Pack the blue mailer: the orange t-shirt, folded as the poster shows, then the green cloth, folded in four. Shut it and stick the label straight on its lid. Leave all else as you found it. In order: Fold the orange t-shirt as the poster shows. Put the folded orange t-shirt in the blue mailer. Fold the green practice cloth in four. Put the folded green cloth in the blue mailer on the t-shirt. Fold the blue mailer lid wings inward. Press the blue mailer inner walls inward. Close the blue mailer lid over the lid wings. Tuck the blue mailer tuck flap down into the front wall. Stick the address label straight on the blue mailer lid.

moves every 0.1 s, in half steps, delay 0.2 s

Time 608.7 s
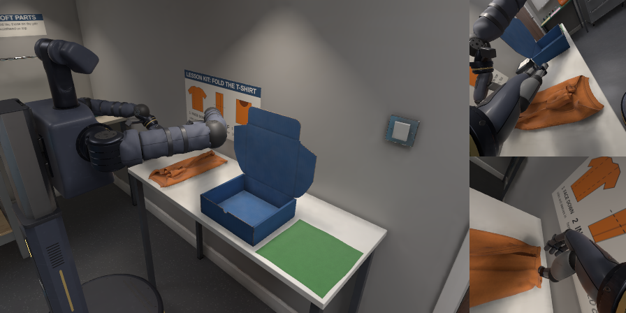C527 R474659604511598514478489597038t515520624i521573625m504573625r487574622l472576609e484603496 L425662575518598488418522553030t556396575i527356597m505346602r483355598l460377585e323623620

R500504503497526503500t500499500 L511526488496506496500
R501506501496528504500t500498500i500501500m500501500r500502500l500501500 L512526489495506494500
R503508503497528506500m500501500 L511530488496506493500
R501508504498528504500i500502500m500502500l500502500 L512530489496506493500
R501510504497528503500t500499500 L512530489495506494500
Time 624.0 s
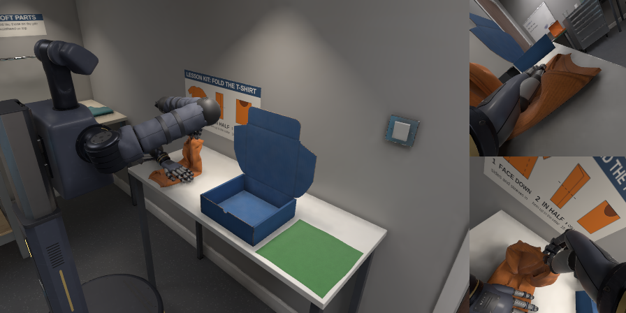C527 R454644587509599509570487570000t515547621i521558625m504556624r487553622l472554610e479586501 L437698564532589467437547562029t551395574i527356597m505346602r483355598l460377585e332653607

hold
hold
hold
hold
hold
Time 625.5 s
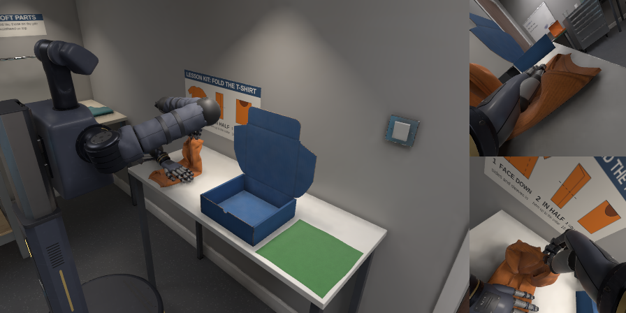C527 R453644587509599509570487570000t515547621i521558625m504556624r487553622l472554610e479586501 L437698564532589466437547562029t551395574i527356597m505346602r483355598l460377585e332653607

R501500501501500499500 L497508500
R500498500 L497502500
R499498499 L499496499
R497498497 L497490500
R496498496501498499500e500492497 L497486500
R495498494 L499484501
R495498494501500499500 L499484501t501500500
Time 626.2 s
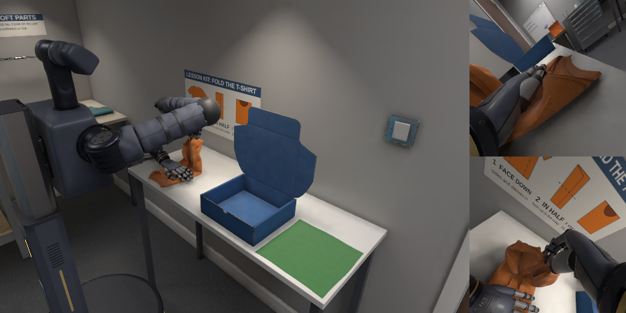C527 R453644587510599510570486570000t515547621i521558625m504556624r487553622l472554610e479585500 L436697564533588467437547562030t551396574i527356597m505346602r483355598l460377585e331652608

R493500493 L497484503t503500500
R490500492501500499500 L495486507t503500500
R490500492 L488488514
R491500490501500499500 L479488519t501500500
R488500487501500499500 L469488528t501500500
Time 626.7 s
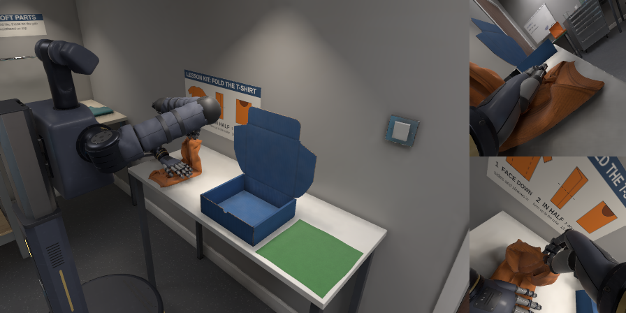C527 R451644585511599511569484570000t515547621i521558625m504556624r487553622l472554610e479584500 L435692565533588467437547562030t555396574i527356597m505346602r483355598l460377585e329650609

R485500487503500497500 L461490538
R482500484503500497500 L458492543t501500500e459482508
R480502481503500497500 L455494543
R480502481 L457494542
R478502479501500499500e496492504 L461496538t497499500
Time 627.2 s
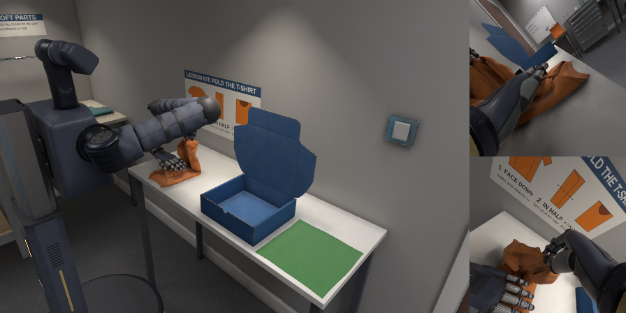C527 R447644581513598514569481570000t515547621i521558625m504556624r487553622l472554610e479584500 L426690575533588467437547562030t557396574i527356597m505346602r483355598l460377585e318646611

R478502479501500499500e494490505 L464496535t496499500
R478504479500500497500 L467498532t497499500
R478508479500500497500 L470500533t501500500
R478512479501500499500 L469500531
R478516479 L470498530
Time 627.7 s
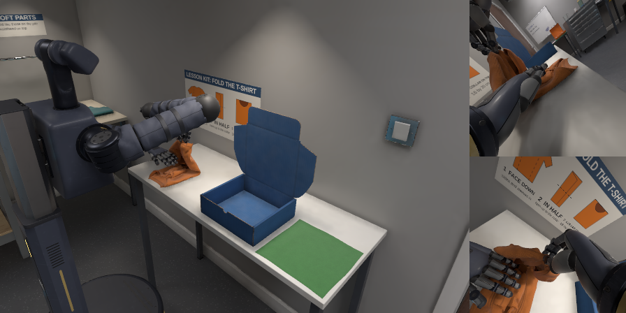C527 R441645575515598515569479570000t515547621i521558625m504556624r487553622l472554610e478583501 L415688585533588467437547562029t554395574i527356597m505346602r483355598l460377585e309643610

R477518478501500499500 L472498528t501500500
R478518479 L475498526
R478520479 L475500526
R478522479e492508515 L475500523
R481522479501500499500e488506516 L478500520t498499500
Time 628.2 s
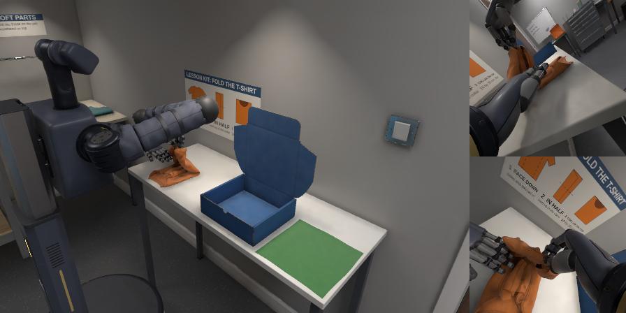C527 R435649570516597517568477569000t515547621i521558625m504556624r487553622l472554610e477586505 L407688593533588467437547562030t557396574i527356597m505346602r483355598l460377585e303640610

R483520481 L481500520e490486504
R482520484 L484500518
R485518487 L485500516t501500500
R489514488 L487500512
R493508493
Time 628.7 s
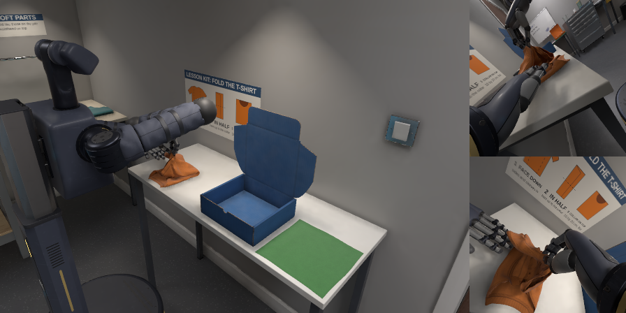C527 R430655565516597517568476569000t515547621i521558625m504556624r487553622l472554610e475589508 L402688598533588467437547562030t555396574i527356597m505346602r483355598l460377585e300637610

L499500501t499500500
R499500499501500499500
hold
hold
Lt498499500
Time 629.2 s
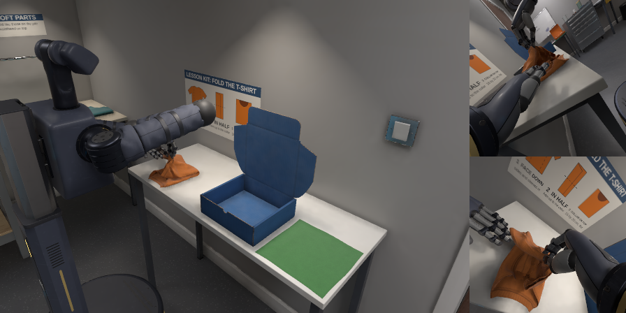C527 R429656563517597518568475569000t515547621i521558625m504556624r487553622l472554610e474590510 L400688600533588467437547562031t557397574i527356597m505346602r483355598l460377585e300637610

Lt501500500
R501500499
Lt501500500
Lt499500500
Lt500501500
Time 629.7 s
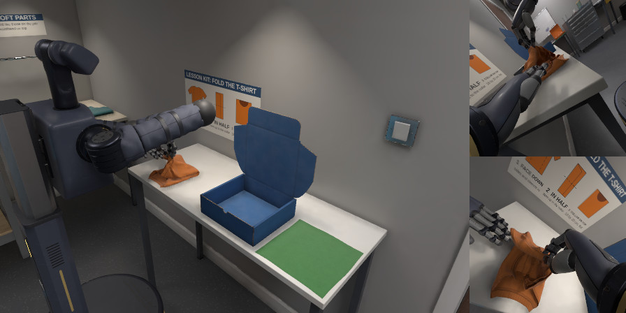C527 R429656563517597518568475569000t515547621i521558625m504556624r487553622l472554610e475590509 L400688600533588467437547562030t557396574i527356597m505346602r483355598l460377585e300637610

Lt500500501
Lt498499500
L497500503t498499500
L491498508501500501500t500499500
R499498499 L487496512503498500500t499500500
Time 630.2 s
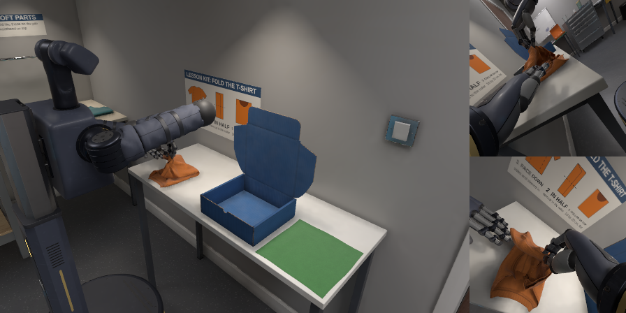C527 R429656563517597518568475569000t515547621i521558625m504556624r487553622l472554610e475590509 L400688600533588467437547562030t556396574i527356597m505346602r483355598l460377585e300637610

L487494515504496502500t500500501
L491490514503496503500
L498486510504494504500
L505476506507490510500
L514460501508486515500t500500499
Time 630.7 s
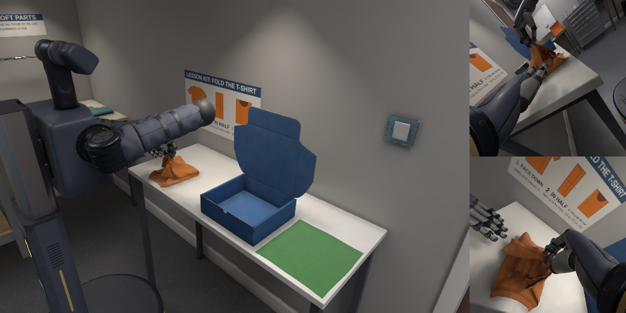C527 R429656563517597518568475569000t515547621i521558625m504556624r487553622l472554610e475590509 L398686603532590470435544561030t556396575i527356597m505346602r483355598l460377585e297634610

R501500499 L521446500508484517500
L528436499509482519500
L533432497509482519500
R500500500 L533436495508482517500
L533444492505484517500
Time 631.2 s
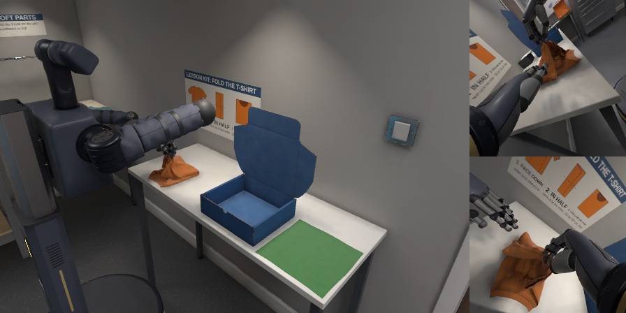C527 R429656563517597518568475569000t515547621i521558625m504556624r487553622l472554610e475590509 L403673604522596481421528554030t556396574i527356597m505346602r483355598l460377585e299626614

L533454489503484516500e539480519
L535460485502486514500
L535464482501488513500
L532470482499488511500
L529476484501490510500
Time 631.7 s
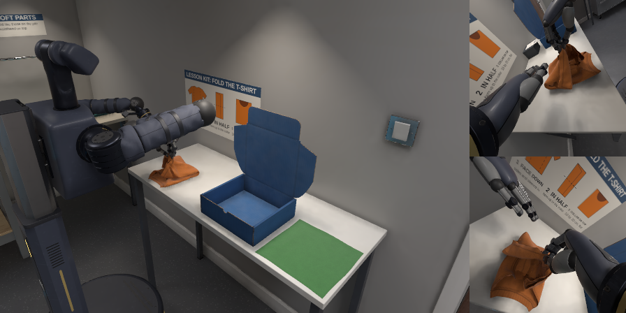C527 R429656563517597518568475569000t515547621i521558625m504556624r487553622l472554610e475590509 L412659602509599488410513542030t556396574i527356597m505346602r483355598l460377585e310622618

L519484488501494507500
hold
L501498499
hold
hold
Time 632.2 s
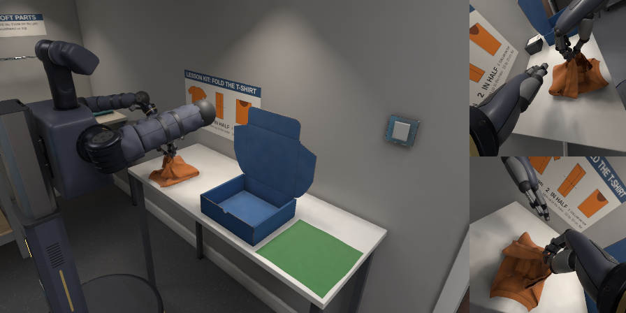C527 R429656563517597518568475569000t515547621i521558625m504556624r487553622l472554610e475590509 L417655599503599488407507536030t556396574i527356597m505346602r483355598l460377585e316621620

L500500500t503501501i500502502m500501501
Lt519519512i498510511m500507507r500502502l500500501
Lt521547530i497518517m499519515r502511510l502502503
Lt500576545i496527521m499533520r503522517l505507509
Lt457591540i496527517m499533516r504530519l509513513
Lt445572522m500528509r503519511l509516514
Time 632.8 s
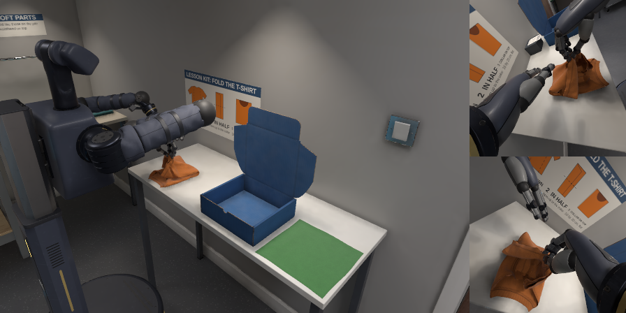C527 R429656563517597518568475569000t515547621i521558625m504556624r487553622l472554610e475590509 L417655599503599488407507536045t576424593i524369610m504359613r484362604l461378587e316621620

Lt457542505i499511505r502516507l506511509
Lt481520497r501509503
Lt491508498m500502500l501502502
L503500497t493501499i500503501m500503499r500505501l501502501
L507500493500498500500m500503500
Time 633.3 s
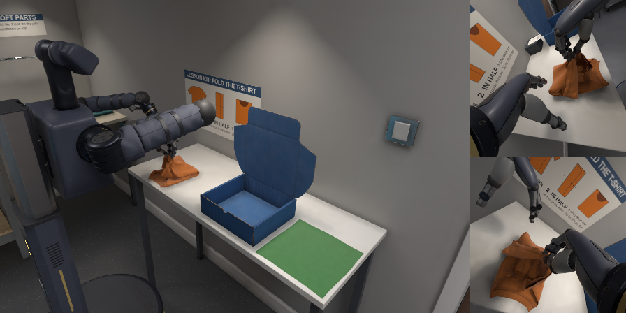C527 R429656563517597518568475569000t515547621i521558625m504556624r487553622l472554610e475590509 L417655599503599488407507536096t521511624i521394624m504393626r487392621l471396602e316621620

L510500491500496503500t497495501i500504501m500505500r500505500l501502501
L513500488501496504500t499494502i500504501m500501500r500504500l500502501
L516500485501496504500t500484503i500508502m500503500r500507500l500505503
L516500485500494506500t500495500i500505500m500505500l500501501
L516500485500494506500m500511500r500505500l501505502
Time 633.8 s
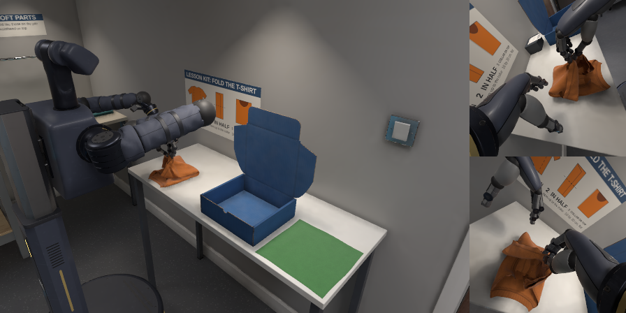C527 R429656563517597518568475569000t515547621i521558625m504556624r487553622l472554610e475590509 L419655596501599489406505534093t515506625i521399625m504397625r488398621l472399604e320621621

L516500485500494506500t500503498i500501499m500505500r500505500l501503501
L516502485501494507500t500493499i500509499m500510500r500505500l500508503
L516502485501494507500t500495500i500505500m500505500r500505500l500507503
L516502485501494507500t500488500i500511500m500511500r500511500l500511503
L515502487501492507500t500494500i500506500m500505500r500505500
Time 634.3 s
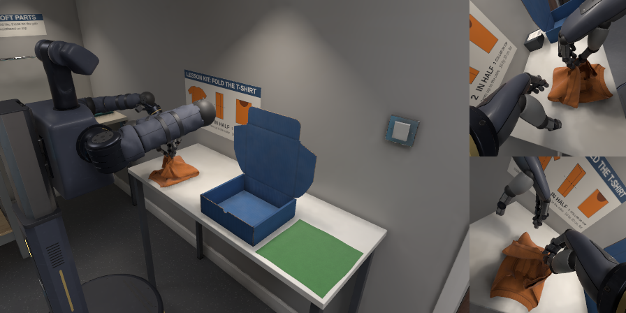C527 R429656563517597518568475569000t515547621i521558625m504556624r487553622l472554610e475590509 L424656592495599489404499528074t515498624i521409625m504409625r488407621l472406607e327621621

L513504488500494506500t500493500i500507500m500506500r500507500l500504500
L512504489501496504500t500490500i500505500r500506500l500504500
L509508489501496504500t500498500i500503500m500503500r500503500l500502500
L508512490500496503500t500497500i500505500m500505500r500505500l500505500
L507514493500496503500t500497500i500505500m500505500r500505500l500504500
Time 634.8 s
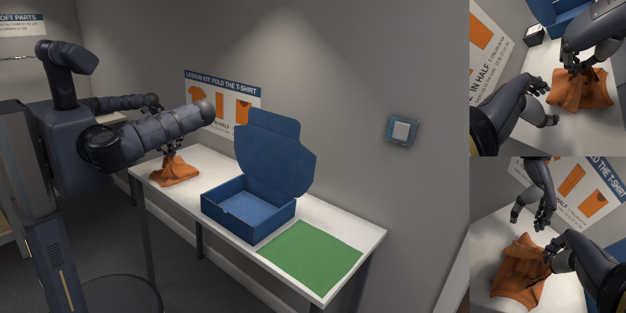C527 R429656563517597518568475569000t515547621i521558625m504556624r487553622l472554610e475590509 L427657589490599489403493523053t515486624i521419625m504418625r488418621l472417609e333621621

L507516493500496503500i500505500m500505500l500504500
L506516495501498501500t500496500i500505500m500505500r500505500l500505500
L504514496501498501500t500496500i500504500m500505500r500505500e507500499
L502510496t500498500i500502500m500501500e503496500
Lt501488498i500506499m500503499r500502500
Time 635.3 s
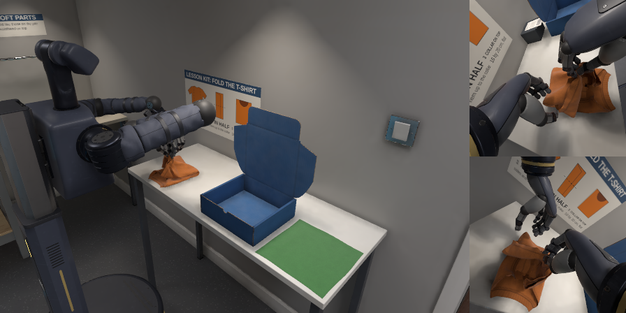C527 R429656563517597518568475569000t515547621i521558625m504556624r487553622l472554610e475590509 L429661587488599489402491520042t515482624i521426625m504425625r488424622l472424609e336622621

Lt500497500i500502500m500501500
Lt500491498i500506499m500504499
Lt499505501i500498501m500500501
L498500504499498501500t500506500i500496500m500498500r500498500l500499500
L495500510493492501500t500507501
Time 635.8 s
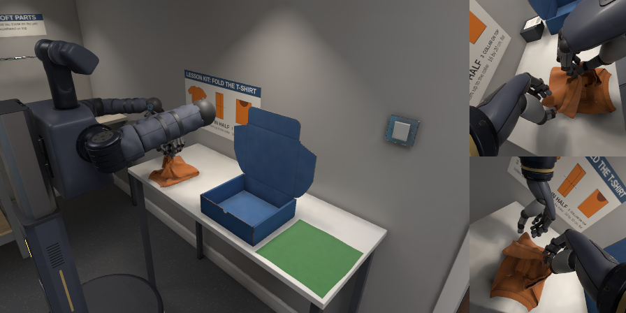C527 R429656563517597518568475569000t515547621i521558625m504556624r487553622l472554610e475590509 L429662587488599489402490519028t515473623i521431625m504429625r488427621l472425609e336621621

L492502512489486502500t500506501i500495500m500496500r500497500l500497500
L488502514486484502500l500497500
L488502516484482503500t500505500i500496500m500496500r500496500l500495500
L486502518481478503500t500503500i500497500
L486504518481476503500t500505500i500495500m500495500r500495500l500495500
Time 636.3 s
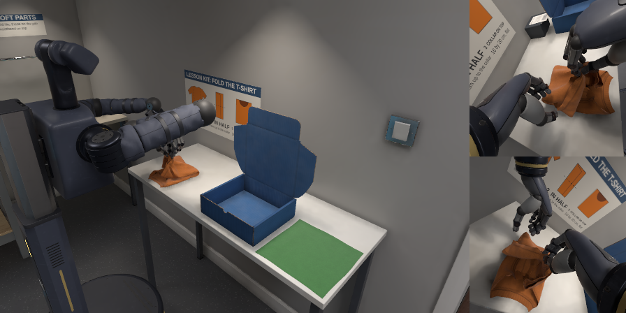C527 R429656563517597518568475569000t515547621i521558625m504556624r487553622l472554610e475590509 L427662590488597479401490510043t515482625i521424625m504424625r488424622l472422609e331622621

L488506516480476505500r500496500
L491508514479476503500t500506500i500494500m500494500r500494500l500495500
L492508510476474503500t500504500m500496500
L493510507477474502500
L494512503480476499500
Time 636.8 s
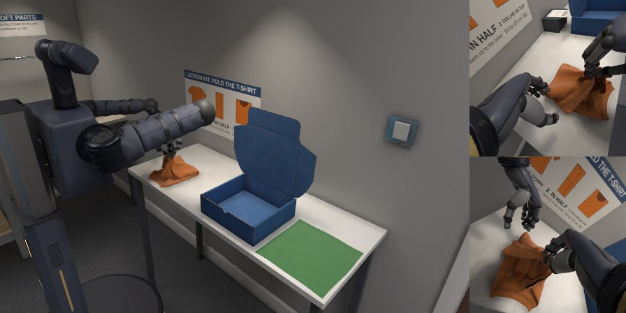C527 R429656563517597518568475569000t515547621i521558625m504556624r487553622l472554610e475590509 L424663593492590457402486489057t515489625i521418625m504417625r488417622l472415609e324625620

L494516500480478496500
L493518498480478496500
L493520495480478496500
L493522495480478496500
L493520495483482496500
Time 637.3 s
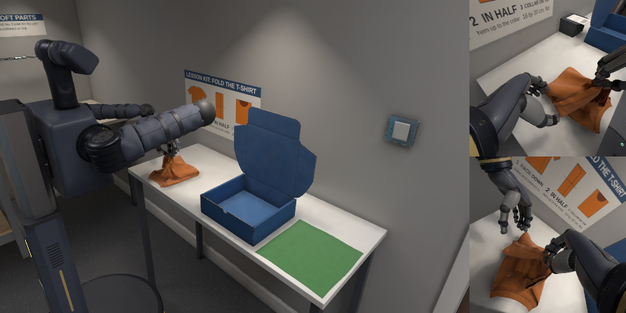C527 R429656563517597518568475569000t515547621i521558625m504556624r487553622l472554610e475590509 L423667593505580440406484470060t515490625i521416625m504416625r488415622l472414609e316628618

L496518496490490498500
L500516494
L503516494500498500500
L502514493
L502512493
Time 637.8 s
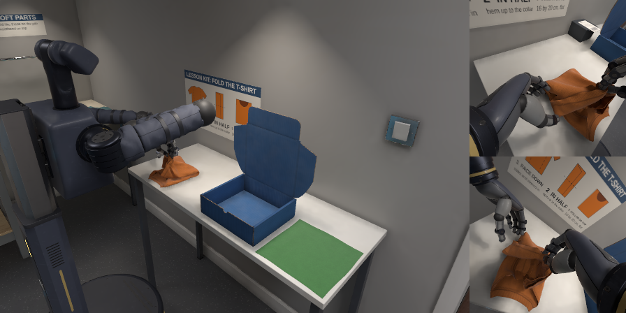C527 R429656563517597518568475569000t515547621i521558625m504556624r487553622l472554610e475590509 L422672591514573433409482462060t515490625i521416625m504416625r488415622l472414609e313631617

L502506496
L501502499
hold
hold
L499502496
L495502491
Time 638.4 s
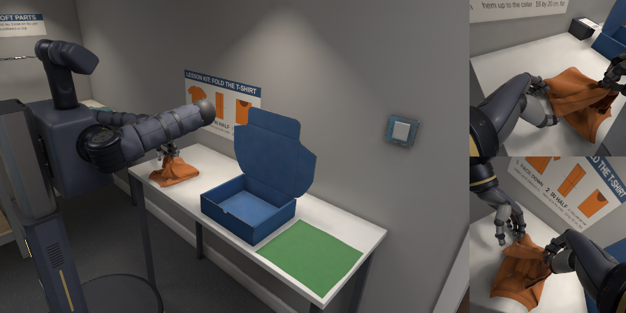C527 R429656563517597518568475569000t515547621i521558625m504556624r487553622l472554610e475590509 L423674590514573433410482461060t515490625i521416625m504416625r488415622l472414609e313632616

L492504488
L492504485
L491504484e493494501
L489502485
L488500487
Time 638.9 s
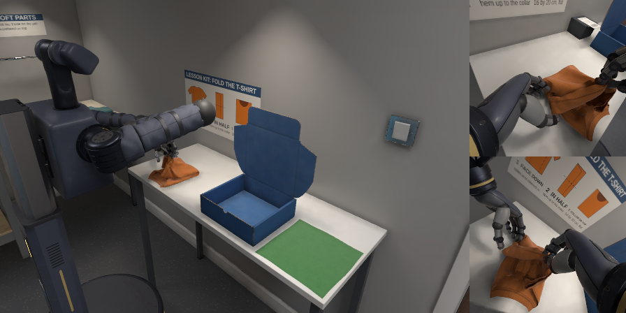C527 R429656563517597518568475569000t515547621i521558625m504556624r487553622l472554610e475590509 L421675587514573433410482461060t515490625i521416625m504416625r488415622l472414609e312631616

L485500484
L482500484
L481500485
L481498485
L482498484
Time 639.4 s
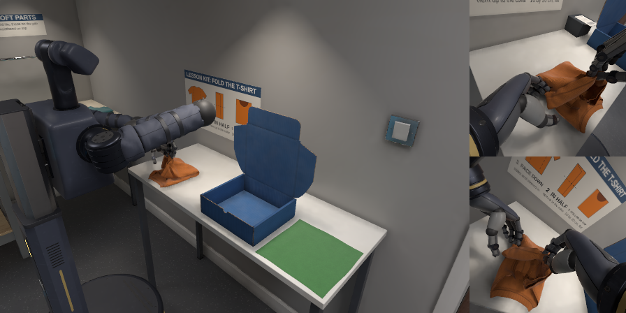C527 R429656563517597518568475569000t515547621i521558625m504556624r487553622l472554610e475590509 L417675583514573434410482461060t515490625i521416625m504416625r488415622l472414609e308630616

L481498485
L481498485
L481498482
L482500484
L484500485
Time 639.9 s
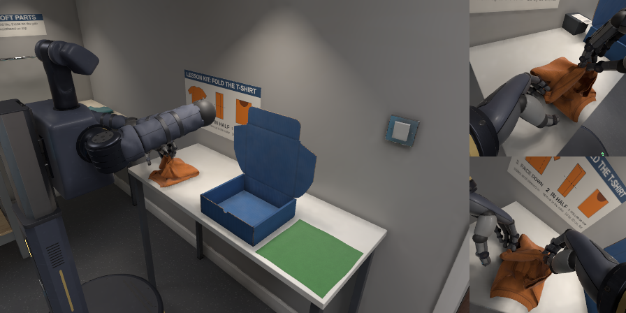C527 R429656563517597518568475569000t515547621i521558625m504556624r487553622l472554610e475590509 L412675579514573433410482461060t515490625i521416625m504416625r488415622l472414609e303629615

L482498486
L482498486
L485498487
L486500488
L488500489
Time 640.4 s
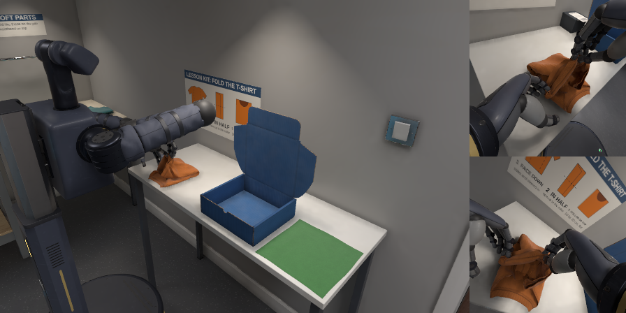C527 R429656563517597518568475569000t515547621i521558625m504556624r487553622l472554610e475590509 L407675575514573433410482461060t515490625i521416625m504416625r488415622l472414609e299627613

L489500491
L492498491
hold
hold
hold
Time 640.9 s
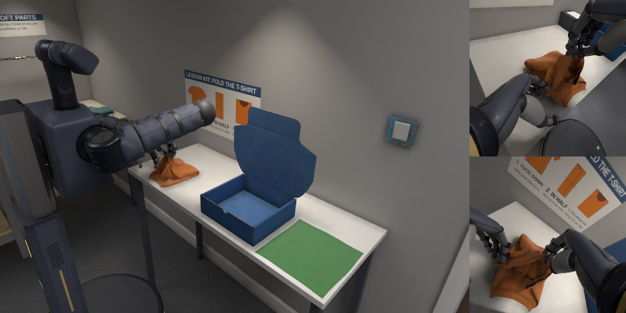C527 R429656563517597518568475569000t515547621i521558625m504556624r487553622l472554610e475590509 L404674572514573433410482461060t515490625i521416625m504416625r488415622l472414609e297627613

R497502497 L497500497500502500500
R495504494499498501500 L495500494
R493506493499496501500 L493502493500504500500
R493508493499496501500 L493502493
R493510493499496501500 L493500490500504500500
R492510491499496501500 L492500488501506501500
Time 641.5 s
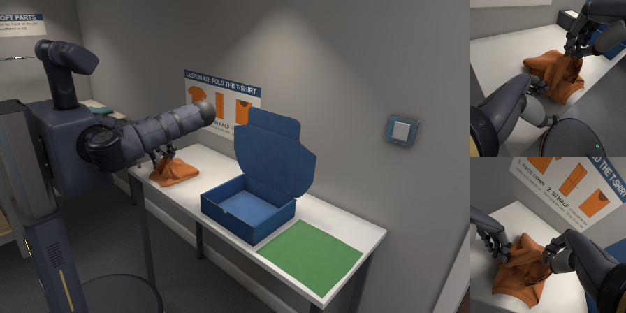C527 R428657562516597517567476570000t515547621i521558625m504556624r487553622l472554610e475591509 L403675571513573433409482463060t515490625i521416625m504416625r488415622l472414609e296626613

R491512490499494501500 L491500487501506501500
R491512490499494501500 L491500487500504500500
R491512490499496501500 L492502488500504500500
R491514490499494501500 L494502487501506499500
R492514491499494501500 L492500485503506500500
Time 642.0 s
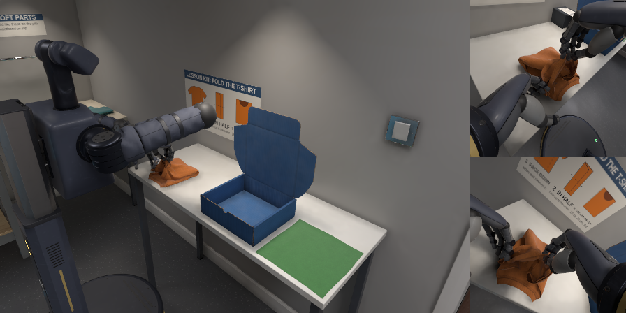C527 R425661559514598517564478574000t515547621i521558625m504556624r487553622l472554610e475593510 L401675568510574433407482467060t515490625i521416625m504416625r488415622l472414609e296626612

R492514491499494501500 L492500485501506501500
R492514491499494501500e497504503 L492500485500506500500
R492514491499494501500e497500503 L494502487500506500500
R493514493499496501500 L494502487501506501500
R493512493499496501500 L494500487501506501500
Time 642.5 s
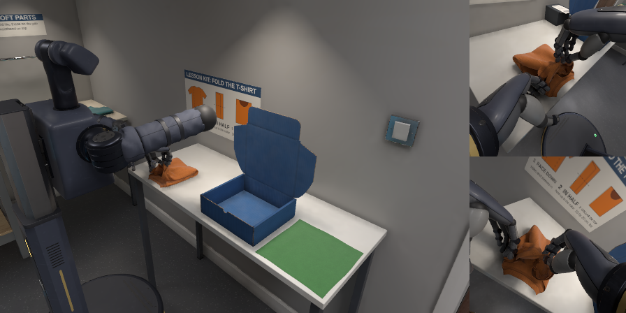C527 R423665557512598516560480578000t515547621i521558625m504556624r487553622l472554610e475594510 L398675564506575434406482472060t515490625i521416625m504416625r488415622l472414609e296626612

R495512494499496501500 L495500488501506499500
R495512494499496501500 L496500490
R496510496499496501500 L496502490500504500500
R499508496 L496502493
R500504497500498500500
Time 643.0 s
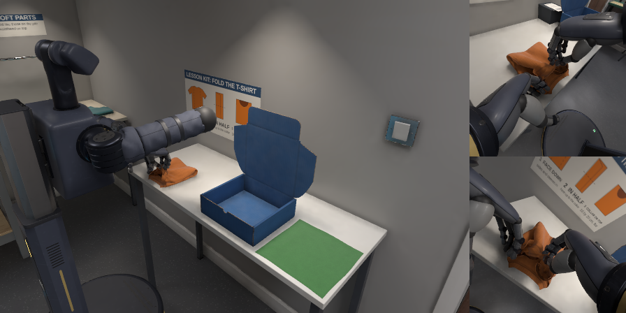C527 R421668555510598515557482580000t515547621i521558625m504556624r487553622l472554610e475597510 L397676561503575434404483477060t515490625i521416625m504416625r488415622l472414609e296627612

hold
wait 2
R500500500
hold
R500502500 L499498501503502500500t500502500i500498500m500498500r500498500l501498500
R499512501496502501500 L493492507506508497500
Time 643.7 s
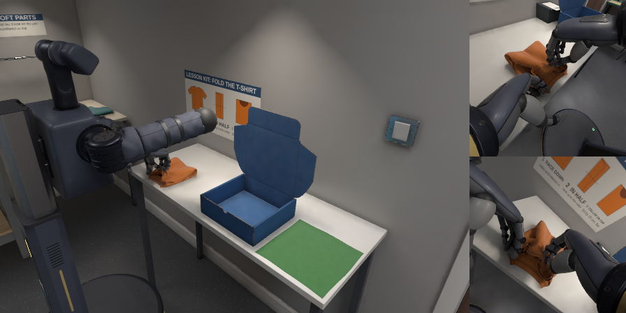C527 R421669555510598515556482581000t515547621i521558625m504556624r487553622l472554610e475597510 L397676561502575434404483478060t515490625i521416625m504416625r488415622l472414609e296627612

R494522503494506503500 L488486514510512496500t500503500i500497500m500497500r500497500l500497500
R493526504497506503500 L488484516512512495500
R494528503497504503500 L489484518512514495500t500503500i500497500m500497500r500497500l500498499
R497524503496502501500 L489484518512514495500
R497520503497500503500t504524487i499481492e497504506 L492482518512514495500t500504500i500497500m500496500r500497500l500496498
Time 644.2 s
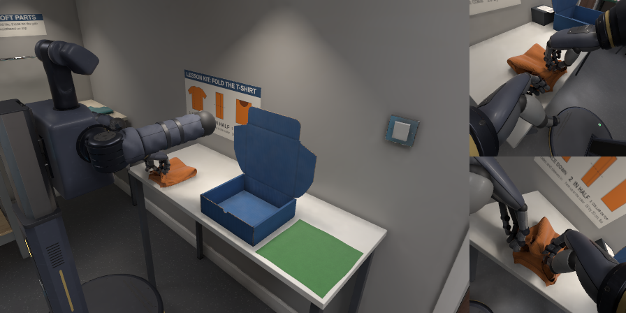C527 R420675555508599511559486579000t515547621i521558625m504556624r487553622l472554610e474602512 L394673564498581441402488486066t515493625i521412625m504413625r488412622l473411609e294623612

R499512501496500504500t503515493i499486495m500496499r500502500l500502500e500500500 L493480519512516492500
R500504500496500504500t501497500i500496498m500502500r500507500l500506500 L496478520513518488500t500504500i500496500m500496500r500496500l499494498
R499502499496500504500t500485503i500504500m500507501r501508499l500509500 L500476524515518487500l499494498
R496500496493500504500t500485503i500503500m500505501r500507500l500506500 L504472531513518488500t500504500i500496500m500496500r500495500l499493498
R496498496491500505500t500482503i500507501m500507501r500507500l501507500 L510470534512520486500i500497500r500497500
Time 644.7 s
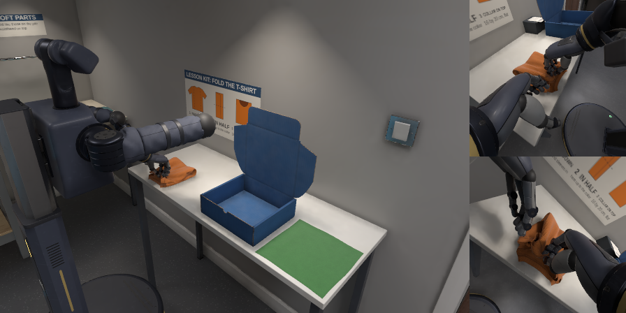C527 R419678555505600507560491580001t515543622i521558625m504558624r487558621l472560610e474603512 L392667571498588452400498501076t515498625i521408625m504407625r487407622l473408608e291619612

R495496494491500508500t500492501i500504500m500504500 L512472535513520485500t500505500i500496500m500496500r500496500l500495498
R493490493493500507500t500497500 L515474535513518485500
R493484493496500504500t500499500i500503500m500502500r500503500l500503500 L520478534512518486500t500504500i500496500m500496500r500496500l500495498
R499476496i500502500 L521484529512520486500
R506468497t500496500i500505500m500504500r500505500l500505500 L521492527513520485500t500503500i500497500m500497500r500497500l500497499
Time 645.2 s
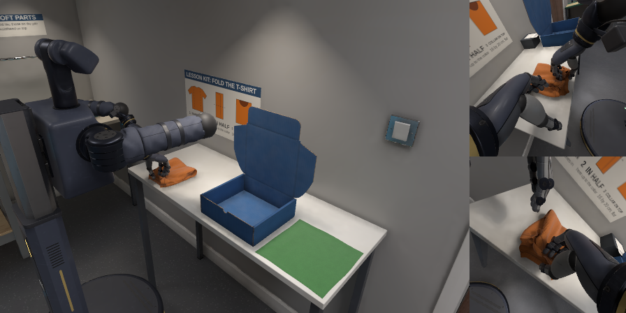C527 R417676553500600500560500580022t515528625i521565625m504565625r487565621l473567610e475601511 L396660581502593464402510520088t515505625i521402625m504403625r487402622l472402606e293618613

R514456498i500503500m500504500e509462481 L524496524509518483500m500498500r500498500
R524446497t500496500i500504500m500504500r500504500l500504500 L526500523506516483500t500502499i500498500m500497500r500497500l500497499e517510506
R537440493500502500500t500495500i500505500m500505500r500505500l500505500 L527500521508516482500e519508507
R553440490500504500500i500504500 L530500521508518482500t501503500i500498500m500497500r500497500l500498499
R567442488500504500500t500493500i500507500m500507500r500507500l500507500 L533500519506518483500
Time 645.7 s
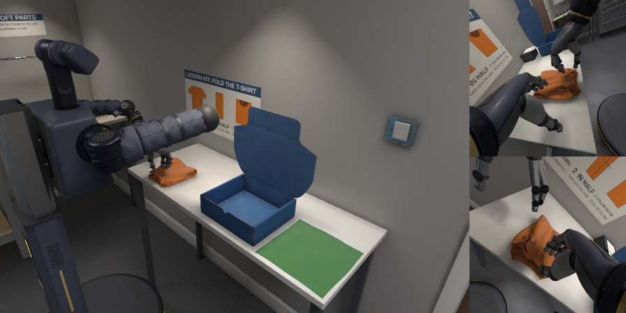C527 R423663553500600500561500580032t515523625i521571625m504570625r487571621l473573610e479591503 L403659588512595472410522538095t515508624i521398625m504398625r487398622l472399604e298621615

R576444485500504500500t500496500i500503500m500504500r500503500l500503500 L535500517506516483500t500502499i500498499m500497500r500498500l499497498
R579452483500504500500t500492500i500507500m500508500r500507500l500507499 L538500515506516483500t500501500
R574460484500504500500t500497500i500503500m500503500r500503500l500503499 L539500513508518482500t500502500i500496499m500497500r500498500l500498499
R564470488500506500500t500493500i500508500m500507500r500508500l500507500 L542502513508518482500r500498500
R549482491r500505500l500505500e505492449 L539502510505516485500
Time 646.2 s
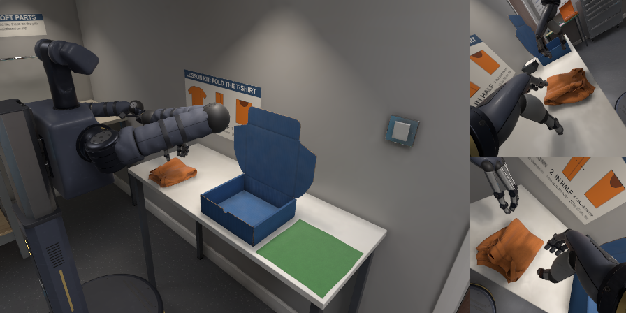C527 R443649549500600500564500577050t515514625i521579625m504580625r487580622l473582609e488584477 L414659593523594475423533554096t515511623i521399626m504395625r487395622l472399604e307627616

R526494496i500504500l500504500 L522500507503508492500
R507498499 L506500503
hold
hold
hold
